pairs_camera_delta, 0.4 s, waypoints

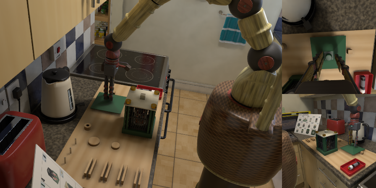R -158 -3 1363, -11 83 54, 18 -52 84, 44. Camera 1738, 11 -84 -54

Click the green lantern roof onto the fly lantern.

position x=+0 y=+0 z=+0 rotation rx=+0.0 ry=+0.1 rz=-0.1 grip=-32
